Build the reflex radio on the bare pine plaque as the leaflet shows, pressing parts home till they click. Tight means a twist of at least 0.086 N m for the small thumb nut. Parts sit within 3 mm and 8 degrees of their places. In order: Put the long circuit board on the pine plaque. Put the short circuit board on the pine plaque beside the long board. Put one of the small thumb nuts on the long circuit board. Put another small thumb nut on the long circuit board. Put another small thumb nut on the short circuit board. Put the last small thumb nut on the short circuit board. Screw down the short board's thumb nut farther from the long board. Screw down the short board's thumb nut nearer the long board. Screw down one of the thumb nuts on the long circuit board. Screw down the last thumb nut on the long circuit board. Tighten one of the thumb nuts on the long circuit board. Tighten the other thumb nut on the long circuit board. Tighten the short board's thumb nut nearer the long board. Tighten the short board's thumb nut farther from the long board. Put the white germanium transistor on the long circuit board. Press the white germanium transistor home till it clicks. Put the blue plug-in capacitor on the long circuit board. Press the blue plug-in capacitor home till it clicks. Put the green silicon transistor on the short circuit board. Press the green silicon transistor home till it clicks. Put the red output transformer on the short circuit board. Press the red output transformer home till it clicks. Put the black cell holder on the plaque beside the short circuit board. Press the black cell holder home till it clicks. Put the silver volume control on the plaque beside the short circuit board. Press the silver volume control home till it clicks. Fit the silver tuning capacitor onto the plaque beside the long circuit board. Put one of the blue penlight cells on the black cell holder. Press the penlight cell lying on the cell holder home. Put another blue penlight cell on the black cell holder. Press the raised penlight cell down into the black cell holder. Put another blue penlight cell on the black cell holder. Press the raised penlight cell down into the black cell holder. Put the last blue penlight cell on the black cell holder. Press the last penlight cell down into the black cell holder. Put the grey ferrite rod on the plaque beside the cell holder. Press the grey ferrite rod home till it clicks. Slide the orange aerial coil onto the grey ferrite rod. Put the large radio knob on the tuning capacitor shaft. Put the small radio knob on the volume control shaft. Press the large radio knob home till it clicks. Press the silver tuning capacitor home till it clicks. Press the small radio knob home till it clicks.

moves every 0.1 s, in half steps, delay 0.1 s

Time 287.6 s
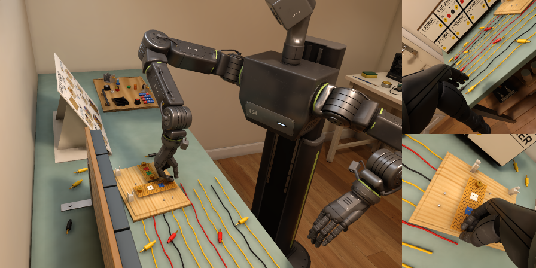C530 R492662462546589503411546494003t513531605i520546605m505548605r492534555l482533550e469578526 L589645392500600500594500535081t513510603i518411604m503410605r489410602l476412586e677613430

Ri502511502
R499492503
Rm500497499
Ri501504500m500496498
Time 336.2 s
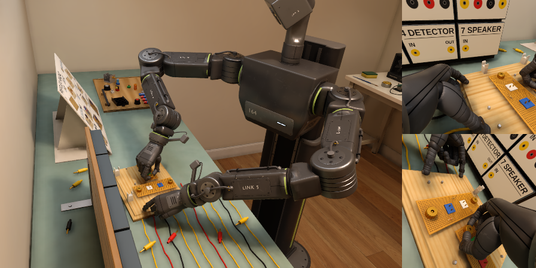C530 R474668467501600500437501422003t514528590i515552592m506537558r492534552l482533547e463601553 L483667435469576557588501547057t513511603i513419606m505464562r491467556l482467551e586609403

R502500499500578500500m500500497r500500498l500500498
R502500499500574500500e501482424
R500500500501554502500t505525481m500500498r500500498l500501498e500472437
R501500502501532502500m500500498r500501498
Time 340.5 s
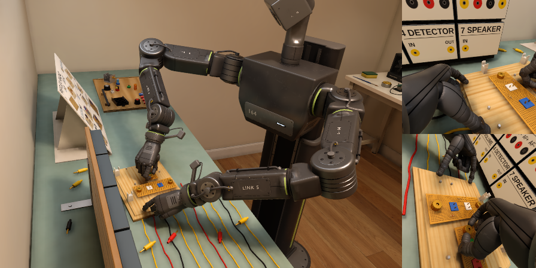C530 R474668467500600500466500406006t514526590i515553592m506536562r492533556l482533550e464592556 L483667435469576557588501547057t513511603i513418605m505464562r491467556l482467551e586609403

R500502500500524500500t501503498i501494497r500500499 Li498503501
R501502502500546500500t502514492i503484490m500500498r500500498l500501498 Li498504501
R503500501500564500500t504523484i506477482m500500497r500500497l501500498e497516470
R503500501500572500500t504525483i506476481
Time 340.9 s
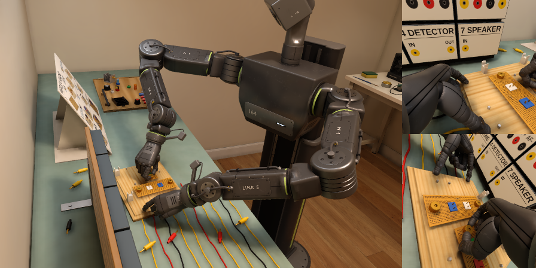C530 R473668467501600500457501410004t514527590i515551591m506536561r492533555l482533549e464593555 L483667435469576557588501547057t513511603i513419606m505464562r491467556l482467551e586609403

R503500501500576500500t505526482i506475480m500500497r500500497l501500498
R503500501500576500500i506474480m500500497e499512443 Li497504500
R501502502501578502500t507526481i506474479r500500498l500500498e500506433
R501502502501574502500m500500497r500500498l500500498e503488425
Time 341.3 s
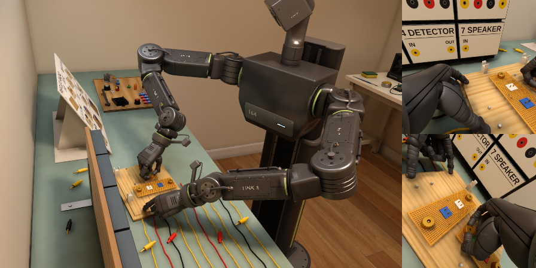C530 R474668467501600500422501437003t511528590i516551591m506536557r492533552l483533546e463596546 L483667434469576557588501547057t513511603i513419606m505464562r491467556l482467551e586609403

R501502502501554502500
R501502502501532502500m500500498r499500498l500500498
Li497505501
R501502502500506500500m500501498r500501498l500501499
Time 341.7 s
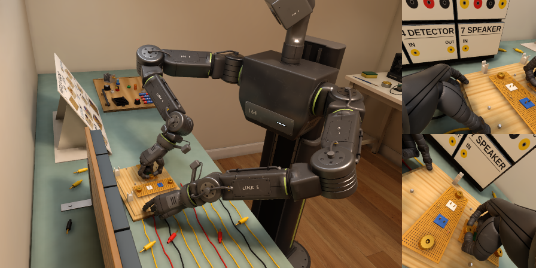C530 R474668467500600500408500461003t511528590i516552592m506536554r492533549l482533544e464594539 L483667435469576557588501547057t513511603i513419605m505464562r491467556l482467551e586608403

hold
hold
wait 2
Rt510525480m500501500r499501499l500501499 Li497504500
Rt509525482i505474480
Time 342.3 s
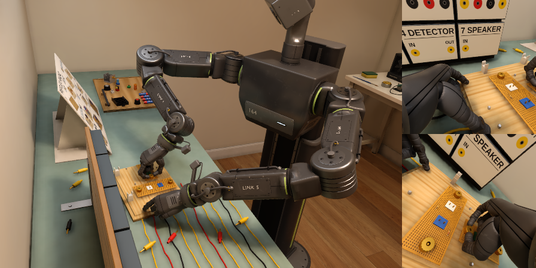C530 R474668467500600499408500462003t510529590i516552592m506537553r492534548l482534544e464594539 L483667434469576557588501547057t513511603i513419606m505464562r491467556l482467551e586609403

Rt505513492i502486492 Li497503500
Rt499500500i500499500m500499500r501499501l500499501
Rt500499500i500501500m500499500r501499501l500499501
Rt500498500i500502500
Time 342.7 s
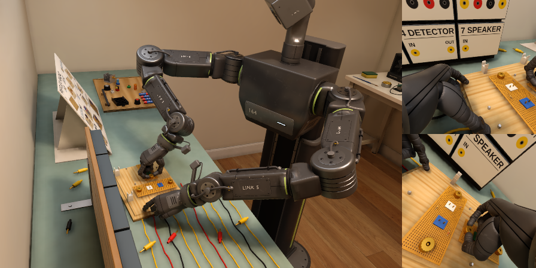C530 R474668467500600499407500462004t510528590i516552592m506538553r492534548l482534543e464594538 L483667435469576557588501547057t513511603i513419606m505464562r491467556l482467551e586609403

Rt501498500i500503500 Li497503500
Rt500496500i500504500
Rt500496500i500504500
Rt501497500i499502500m500499504r500500502l501499502
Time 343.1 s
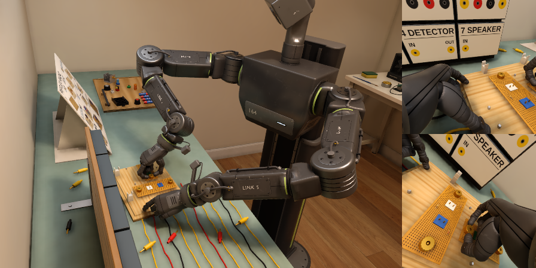C530 R474668467500600500407500462009t510525590i516555592m506537553r492534548l482534544e464594538 L483667435469576557588501547057t513511603i513419606m505464562r491467556l482467551e586609403

Rt503498500m500499506r499501504l500499503
Rm500500507r499500504
R501488502500498500500m500500505r500499503e501488502
R500472504500494500500t501500500m499500504r500499503l500500503e503472505
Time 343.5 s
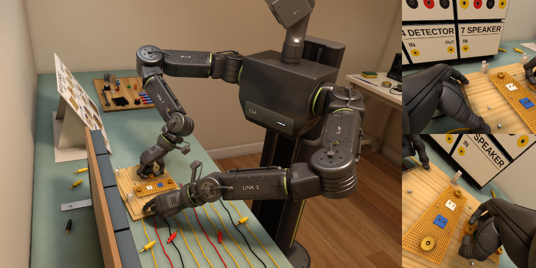C530 R474668467500600500407500462011t513522590i515557592m506536558r492534551l482533546e464594539 L483667435469576557588501547057t513511603i513419606m505464562r491467556l482467551e586609403

R495466512500480500500r500500502
R489474523500460500500t501500500r500501502l501500503
R482486536500440500500r500500501 Li497504500
R477494545500424500500r500500501
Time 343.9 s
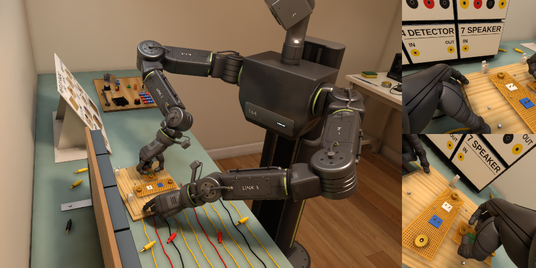C530 R473664469500600500411500454011t514522590i515557592m505536562r492534554l482533549e464590543 L483667434469576557588501547057t513511603i513419606m505464562r491467556l482467551e586609403

R475496548500414500500e513512630
R475498553500410500500e521520633
R473498553500410500500e527530623
R474498551498412501500 Li497505501
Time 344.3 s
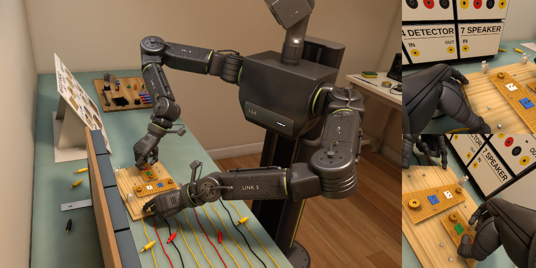C530 R469664477501600501444501417011t514522590i515557592m505536562r492534555l482533550e466593567 L483667435469576557588501547057t513511603i513419605m505464562r491467556l482467551e586609403

R476500541496424502500
R480504532496440502500e517514548 Li498506501
R487512520498460501500
R495522512
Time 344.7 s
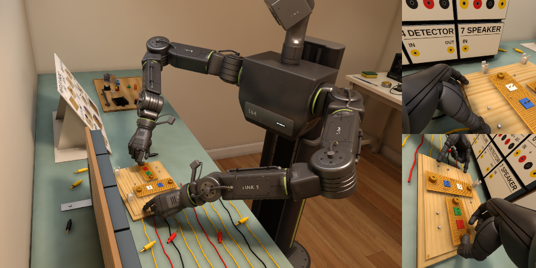C530 R465664484500600500480500402011t514522590i515557592m505536562r492534555l482533550e469595577 L483667435469576557588501547057t513511603i513419606m505464562r491467556l482467551e586609403

R498522505
R501516502 L505506502i498504500
hold
hold
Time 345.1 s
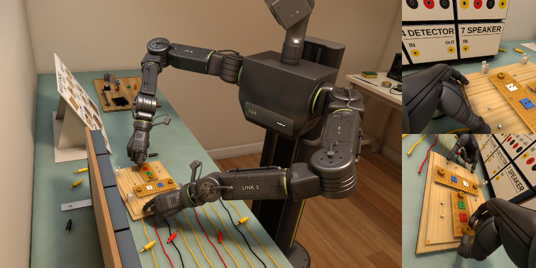C530 R464667484500600500486500401011t514522590i515557592m505536562r492534555l482533550e469596577 L483667434469576557588501547057t513511603i513419606m505464562r491467556l482467551e586609403

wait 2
Li498505501
Li498506501
hold
Rt500501500i500498500
Rt500505500i500495500
R504500498i500495500
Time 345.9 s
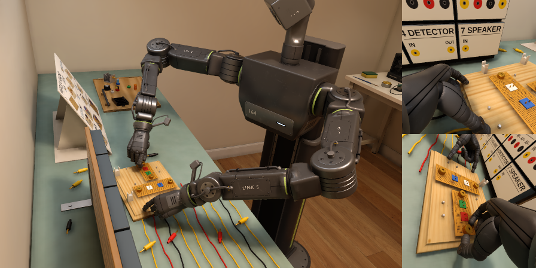C530 R464668485500600500486500401011t514522590i515556592m505536562r492534555l482533550e469596577 L483667434469576557588501547057t513511603i513419606m505464562r491467556l482467551e586609403

Ri500495500
R504500500500502500500i500499500
R503500501500520500500t500499499i500497498
R503500501500542500500t502511494i503486492m500501499r500500498l500500499
